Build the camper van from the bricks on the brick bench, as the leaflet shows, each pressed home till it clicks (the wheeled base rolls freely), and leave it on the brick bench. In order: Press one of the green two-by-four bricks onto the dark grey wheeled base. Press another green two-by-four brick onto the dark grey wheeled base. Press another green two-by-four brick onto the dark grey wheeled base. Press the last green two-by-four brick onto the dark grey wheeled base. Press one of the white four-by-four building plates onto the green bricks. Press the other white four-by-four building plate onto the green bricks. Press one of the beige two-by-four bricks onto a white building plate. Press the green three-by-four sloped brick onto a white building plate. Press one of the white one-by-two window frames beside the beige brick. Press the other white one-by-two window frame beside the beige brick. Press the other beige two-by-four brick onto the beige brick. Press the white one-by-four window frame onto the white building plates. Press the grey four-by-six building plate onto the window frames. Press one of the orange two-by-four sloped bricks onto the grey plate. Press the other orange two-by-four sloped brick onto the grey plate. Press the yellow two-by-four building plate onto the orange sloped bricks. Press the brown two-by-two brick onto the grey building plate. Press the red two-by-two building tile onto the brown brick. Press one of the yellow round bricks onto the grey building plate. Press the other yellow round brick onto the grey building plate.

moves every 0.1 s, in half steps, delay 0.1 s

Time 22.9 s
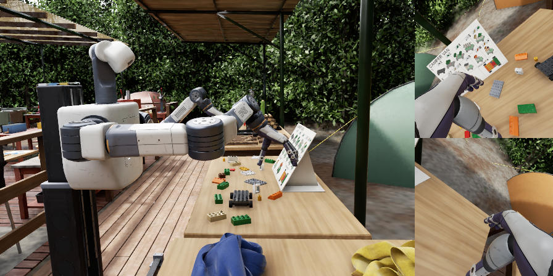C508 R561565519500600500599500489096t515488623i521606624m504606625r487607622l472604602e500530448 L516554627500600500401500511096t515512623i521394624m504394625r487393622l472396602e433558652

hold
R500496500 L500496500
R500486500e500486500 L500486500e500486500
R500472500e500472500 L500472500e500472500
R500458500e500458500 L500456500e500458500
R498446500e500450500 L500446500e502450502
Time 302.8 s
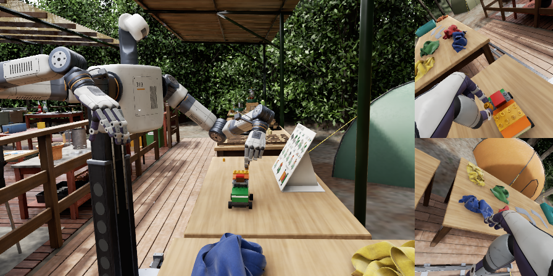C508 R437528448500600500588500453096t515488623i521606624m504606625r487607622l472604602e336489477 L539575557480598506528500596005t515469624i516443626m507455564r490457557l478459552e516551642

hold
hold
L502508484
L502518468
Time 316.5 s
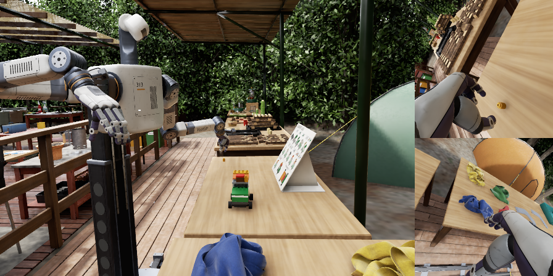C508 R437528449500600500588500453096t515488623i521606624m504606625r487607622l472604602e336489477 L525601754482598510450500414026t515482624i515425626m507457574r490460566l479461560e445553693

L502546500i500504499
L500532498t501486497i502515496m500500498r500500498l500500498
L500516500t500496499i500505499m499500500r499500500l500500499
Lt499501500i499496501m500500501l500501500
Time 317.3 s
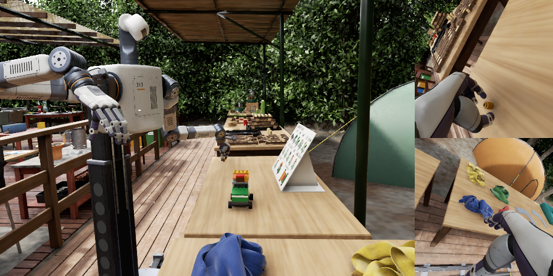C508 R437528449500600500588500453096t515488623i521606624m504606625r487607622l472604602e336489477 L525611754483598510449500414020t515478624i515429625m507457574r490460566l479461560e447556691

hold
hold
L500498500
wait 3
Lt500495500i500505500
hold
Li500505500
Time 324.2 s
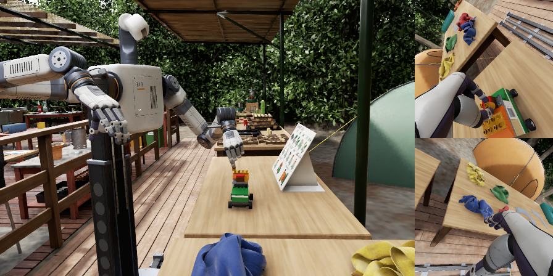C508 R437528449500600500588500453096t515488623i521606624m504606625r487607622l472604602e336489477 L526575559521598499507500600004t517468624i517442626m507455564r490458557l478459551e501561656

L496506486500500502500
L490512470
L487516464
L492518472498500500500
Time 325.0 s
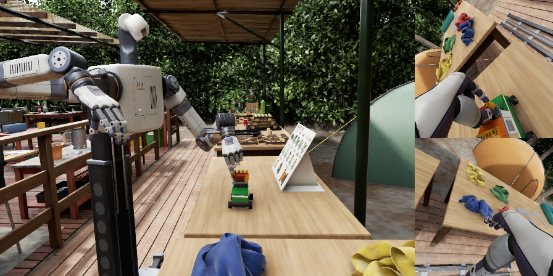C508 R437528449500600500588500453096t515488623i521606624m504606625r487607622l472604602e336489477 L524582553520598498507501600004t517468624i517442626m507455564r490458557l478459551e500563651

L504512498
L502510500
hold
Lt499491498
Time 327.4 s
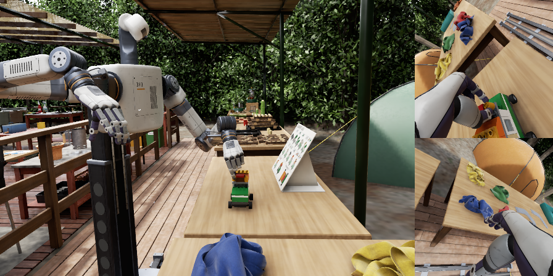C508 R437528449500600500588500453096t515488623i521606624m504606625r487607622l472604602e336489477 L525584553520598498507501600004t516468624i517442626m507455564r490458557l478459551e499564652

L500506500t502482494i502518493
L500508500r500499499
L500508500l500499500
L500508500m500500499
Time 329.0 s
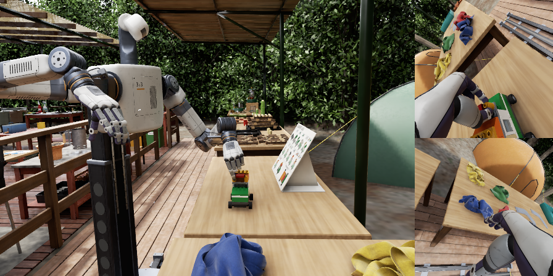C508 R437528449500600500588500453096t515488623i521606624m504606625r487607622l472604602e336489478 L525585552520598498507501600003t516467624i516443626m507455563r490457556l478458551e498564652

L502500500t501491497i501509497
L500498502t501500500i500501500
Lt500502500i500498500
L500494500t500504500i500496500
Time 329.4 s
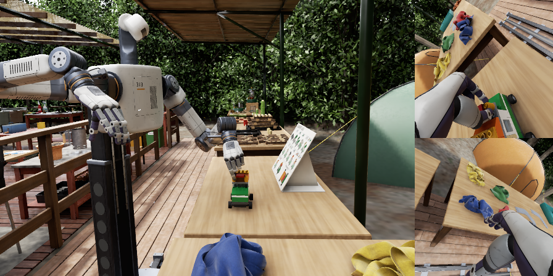C508 R437528449500600500588500453096t515488623i521606624m504606625r487607622l472604602e335489478 L525585553520598498507501600005t516469624i516442626m507455563r490457556l478458551e499564651

L500476500t500508500i499489499m500500502r500501502l500501501
L500454500t500508500i499489499m500503504r500500504l501502505
L494436506t499503500i499493500m500501507r500501504l500501503
L482430514t500499500r500501503l501502505
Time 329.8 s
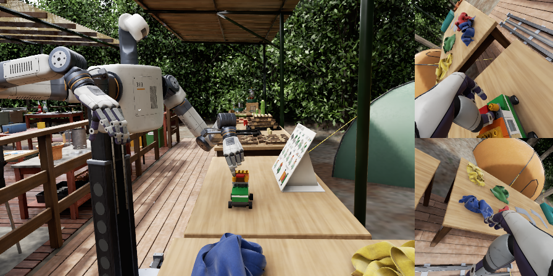C508 R437528449500600500588500453096t515488623i521606624m504606625r487607622l472604602e336489477 L525580553520598498507501600017t515477624i515432625m507457565r490457559l478460554e500563651

L458428533t500498500i500501500m499500506r500503504l501501504
L437432551m499500502r500502504
L423436561m500500502l500500502
L421440563m500500502r500500502l500500501
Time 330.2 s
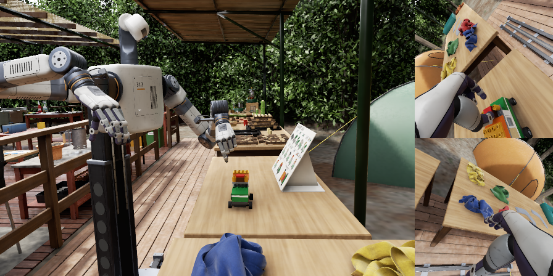C508 R437528449500600500588500453096t515488623i521606624m504606625r487607622l472604602e336489477 L517566560520598498507501600016t515475624i515431625m506457571r490460564l479461558e503560653

L435452551r500500502l500500501e494496520
L456468535
L478484516m500499501
L492494506m500499501
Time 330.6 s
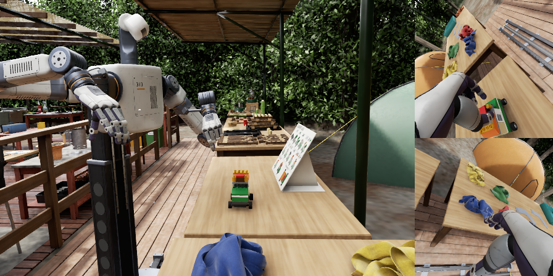C508 R437528449500600500588500453096t515488623i521606624m504606625r487607622l472604602e336488478 L505558568520598498507501600015t515475624i515432625m506458573r490460566l479461559e502559658

hold
hold
hold
hold
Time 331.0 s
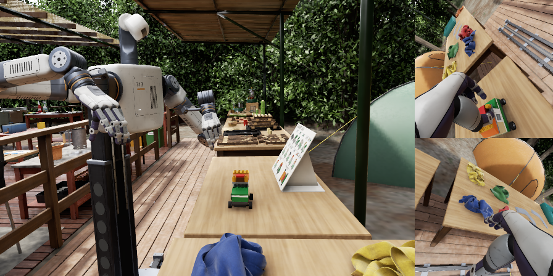C508 R437528449500600500588500453096t515488623i521606624m504606625r487607622l472604602e335488478 L505557569520598498507501600016t515475624i515432625m506457574r490460566l479461560e502559658

hold
hold
hold
hold
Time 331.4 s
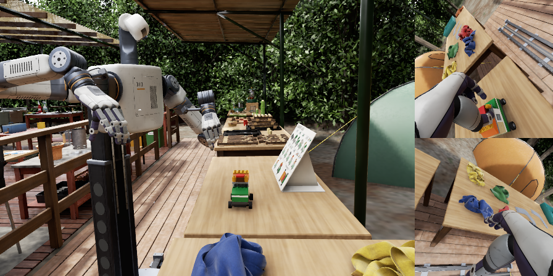C508 R437528449500600500588500453096t515488623i521606624m504606625r487607622l472604602e335488478 L505557569520598498507501600016t515475624i515432625m506457574r490460566l479461560e502559658

done
